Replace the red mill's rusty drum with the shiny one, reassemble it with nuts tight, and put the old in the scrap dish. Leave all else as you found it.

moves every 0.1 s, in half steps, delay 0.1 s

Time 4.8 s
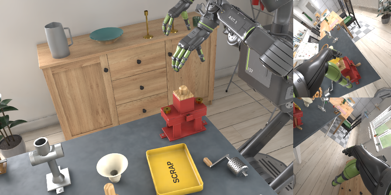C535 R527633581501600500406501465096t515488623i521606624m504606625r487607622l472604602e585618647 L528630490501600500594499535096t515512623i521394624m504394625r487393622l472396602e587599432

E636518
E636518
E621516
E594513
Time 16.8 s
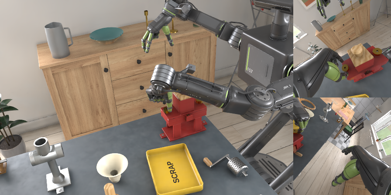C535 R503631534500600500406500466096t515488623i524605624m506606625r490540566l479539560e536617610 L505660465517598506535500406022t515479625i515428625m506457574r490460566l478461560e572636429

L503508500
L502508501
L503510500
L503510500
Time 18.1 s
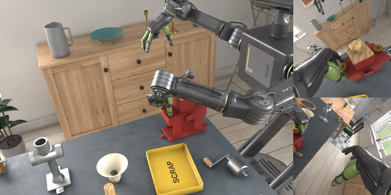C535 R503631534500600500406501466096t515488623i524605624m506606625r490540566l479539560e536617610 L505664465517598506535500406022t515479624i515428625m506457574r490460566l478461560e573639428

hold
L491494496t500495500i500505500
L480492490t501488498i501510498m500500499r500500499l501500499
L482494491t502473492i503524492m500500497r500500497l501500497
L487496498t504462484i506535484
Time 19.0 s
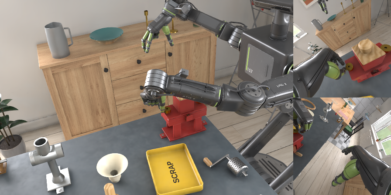C535 R503631534500600500406500466096t515488623i524605624m506606625r490540566l479539560e536617610 L500663466517598506535500406006t513468624i516437625m506457574r490460566l479461559e569636436

L544498521t504507501
L543498533t509503501
L538498499t511496500
L530498457t507491499e524506465
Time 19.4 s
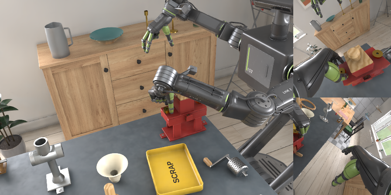C535 R503631533500600501406500466096t515488623i524605624m506606625r490540566l479539560e536617610 L508663470516598506535500406023t514482625i515432625m506456574r490460566l479461559e573639427

L498500456t500495500e508496493
L470500477t498497500e480484530
L462500474t497498500
L468500463i499504499
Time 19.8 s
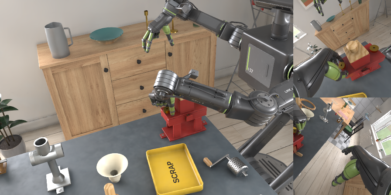C535 R503631534500600500406500466096t515488623i524605624m506606625r490540566l479539560e536617610 L506663463517598506535500406019t516475625i516427626m506457574r490460566l479461559e574639426

L471500498i499509499
L480498543i500510499
L506496545i500503500
L535496524
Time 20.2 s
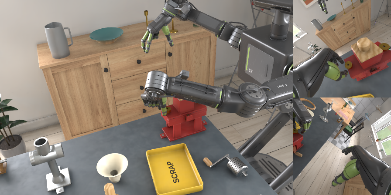C535 R503631534500600501406501466096t515488623i524605624m506606625r490540566l479539560e536617610 L500664465517598506535500406014t515474624i515434625m506457574r490460566l479461559e569636435

L542496524i500499500
L540498533t506497500i500499500
L537498501t508492500e527508465
L529498459t506489499
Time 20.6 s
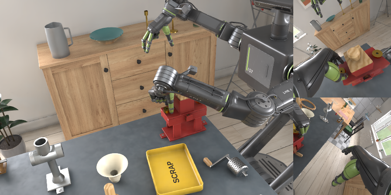C535 R503631533500600501406500466096t515488623i524605624m506606625r490540566l479539560e536617610 L508663470516598506535500406020t514480625i515433625m506457574r490460566l479461559e573640427

L498498456t501496499
L470500477t499500500
L462500474
L466500462
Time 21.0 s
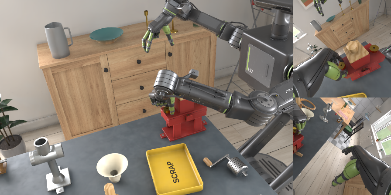C535 R503630534500600500406500466096t515488623i524605624m506606625r490540566l479539560e536617610 L506663463517598506535500406016t516473624i515427626m506457574r490460566l479461559e574639426

L471500498i500508499
L480498543t499500500i500509499
L506496545i500503500
L535496524i500500499
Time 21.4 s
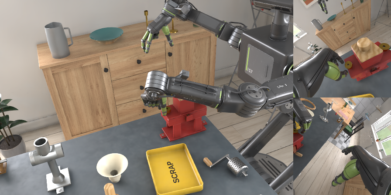C535 R503631533500600501406501466096t515488623i524605624m506606625r490540566l479539560e535617609 L500664465517598506535500406014t515474625i515433625m506457574r490460566l479461559e569636435

L543498523i500499500
L540498533t506498500e517514471
L537498501t508492499e523508467
L529498459t506489499e524502465
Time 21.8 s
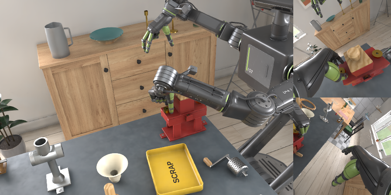C535 R503631533500600501406500466096t515488623i524605624m506606625r490540566l479539560e536617610 L508663469516598506535500406021t513480625i515433625m506457574r490460566l479461559e573639427

L498500456t502496500
L470500477t499500500
L462500474
L466500462
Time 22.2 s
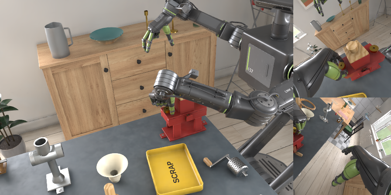C535 R503630534500600500406500466096t515488623i524605624m506606625r490540566l479539560e536617610 L506663463517598506535500406016t516473624i515427626m506457574r490460566l479461559e574639426

L471500498i500508498
L479498541i501509498
L506496545i500503499
L535496524i500500501
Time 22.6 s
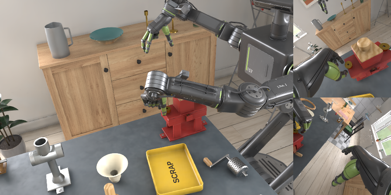C535 R503631533500600501406501466096t515488623i524605624m506606625r490540566l479539560e535617610 L500664465517598506535500406014t515474624i515433625m506457574r490460566l479461559e569636435

L543498523
L540498533t506498500
L536498502t508493500e521508469
L527498461t506490499e527502465
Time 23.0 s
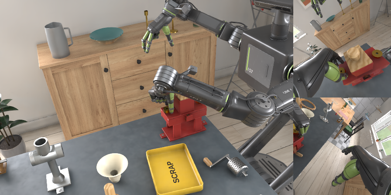C535 R503631533500600501406500466096t515488623i524605624m506606625r490540566l479539560e536617610 L508663470516598506535500406021t514480625i515432626m506457574r490460566l479461559e573640427

L498498456t502495500
L471500475t499499500
L462500474t498501500
L466500462i499504499
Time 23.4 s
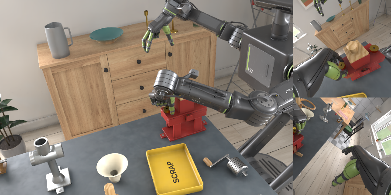C535 R503630534500600500406500466096t515488623i524605624m506606625r490540566l479539560e536617610 L506663463517598506535500406016t516473624i516427627m506457574r490460566l479461559e574639426

L471500498i499508498
L480498543i500509498
L506496545i500502499
L535496524
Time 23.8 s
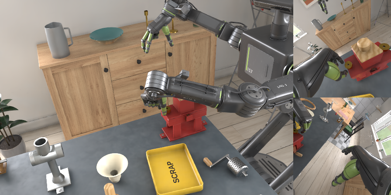C535 R503631533500600501406501466096t515488623i524605624m506606625r490540566l479539560e536617610 L500663465517598506535500406014t515474624i515433625m506457574r490460566l479461559e569636435

L543498523
L540498533e517512471
L537498501t508492500i500499501e523508467
L531498459t506489499e525508464
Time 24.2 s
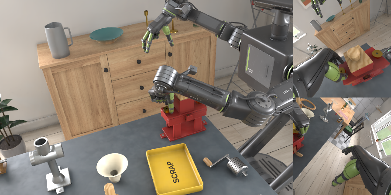C535 R503631533500600501406500466096t515488623i524605624m506606625r490540566l479539560e536617610 L508663470516598506535500406020t514480625i515433625m506457574r490460566l479461559e573639427

L517500458t502496499e521506476
L506500482t499500500
L502498497500500500500
hold
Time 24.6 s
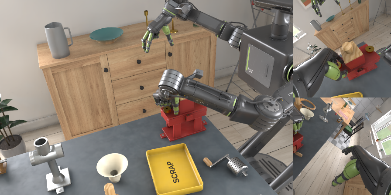C535 R503631534500600500406500466096t515488623i524605624m506606625r490540566l479539560e536617610 L511663463517598506535500406014t516473624i515432626m506457574r490460566l479461559e577640422

hold
L483498499
L465498493
L461500475
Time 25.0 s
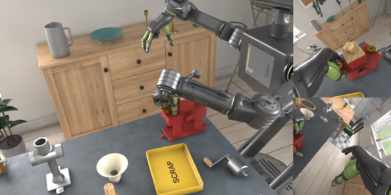C535 R503630534500600500406500466096t515488623i524605624m506606625r490540566l479539560e536617610 L508663463517598506535500406016t516474624i516430626m506457574r490460566l479461559e576640424

L465500461i499504499
L470500497i499509498
L480498543i500509498
L508496546i500502500
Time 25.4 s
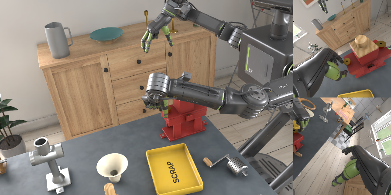C535 R503631533501600501406501466096t515488623i524605624m506606625r490540566l479539560e536617610 L500664462517598506535500406015t515474624i515432625m506457574r490460566l479461559e570636433

L535496524
L543498523e525516457
L540498533
L537498501t508492500
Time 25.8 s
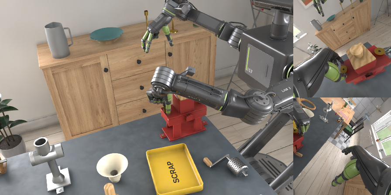C535 R503631533500600501406501466096t515488623i524605624m506606625r490540566l479539560e536617610 L506663468516599505536499407023t510482625i515432626m506457574r490460566l479461559e572638429

L527498458t505489499
L498500456t502495499
L470500477t499500500
L462498474
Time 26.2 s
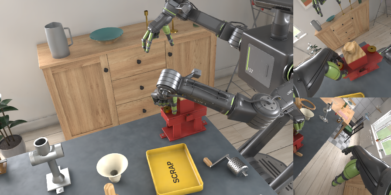C535 R503630534500600500406500466096t515488623i524605624m506606625r490540566l479539560e536617610 L508663464516598506535500406014t517472624i516430626m506457574r490460566l479461559e576640424

L466500462
L471500498t499501500i500508499
L480498543i501508499
L508496546i500502500
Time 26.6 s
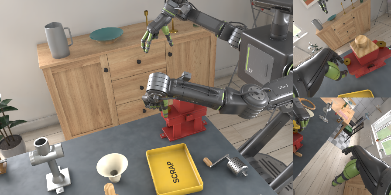C535 R503631534501600501406501466096t515488623i524605624m506606625r490540566l479539560e536617610 L500664462517598506535500406014t515474625i515432626m506457574r490460566l479461559e570636433

L535496524e519514462
L543498523i500499500e525516457
L540498533t506498500e517512471
L537498501t508492500
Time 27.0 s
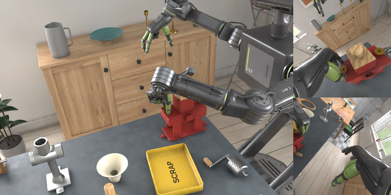C535 R503631533500600501406501466096t515488623i524605624m506606625r490540566l479539560e536617610 L506663468516599505536499407023t510482625i515433626m506457574r490460566l479461559e572638429

L529498459t506489499
L498500456t502496499
L470500477t499500500
L462498474
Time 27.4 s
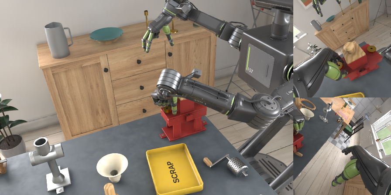C535 R503630534500600500406500466096t515488623i524605624m506606625r490540566l479539560e536617610 L508663463516598506535500406014t517473624i516430626m506457574r490460566l479461559e576640424

L466500462i499504499
L471500498i499508499
L480498543i500509499
L506496545i500503500
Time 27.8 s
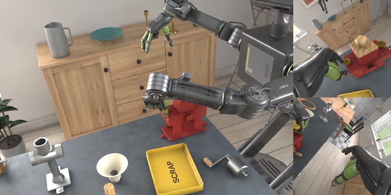C535 R503631534501600501406501466096t515488623i524605624m506606625r490540566l479539560e536617610 L501664462517598506535500406015t515474625i515432626m506457574r490460566l479461559e570636433

L533496523i501500500e521514463
L542498524i500499500e524516458
L540498533t506498500e517512471
L537498501t508492499
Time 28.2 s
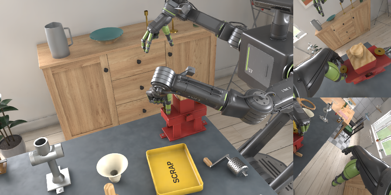C535 R503631533500600501406501466096t515488623i524605624m506606625r490540566l479539560e536617610 L506663468516599505536499407023t510483625i515433626m506457574r490460566l479461559e572638429

L529498459t506489499
L498498456t501496499
L470500477t499500500
L462500474
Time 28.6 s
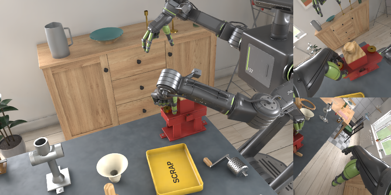C535 R503630534500600500406500466096t515488623i524605624m506606625r490540566l479539560e536617610 L508663463516598506535500406014t517473624i516430626m506457574r490460566l479461559e576640424

L466500462
L471500498t499501500i500508498
L479498544i501507498
L506496545i500502500
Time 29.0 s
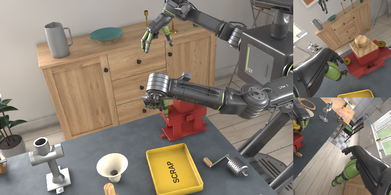C535 R503631533501600501406501466096t515488623i524605624m506606625r490540566l479539560e536617610 L500664462517598506535500406014t515474624i515432625m506457574r490460566l479461559e570636433

L535496524i500499501
L543498523e523514457
L539498535t504496500
L534498501t504491500
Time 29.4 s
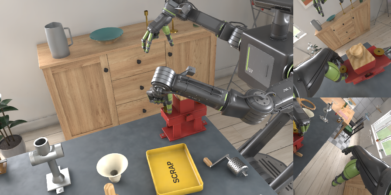C535 R503631533500600501406500466096t515488623i524605624m506606625r490540566l479539560e536617610 L506663468516599506536499407022t514481625i515432626m506457574r490460566l479461559e572638429

L525498454t501492499
L498500453t500498500
L473500477t499501500
L464498475
